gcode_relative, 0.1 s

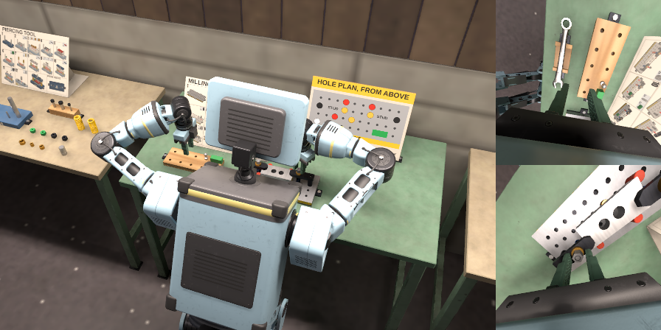R 456 -103 106, 0 0 -100, 46 89 0, 27. L 375 336 167, 0 0 -100, 100 -1 0, 36. Base. Camera -774 -371 1468, 64 25 -73, 33 -94 -4

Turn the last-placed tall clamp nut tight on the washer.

T1 G91 G1 X0.0 Y0.0 Z0.0 A-0.1 B0.1 C6.2 S26.9
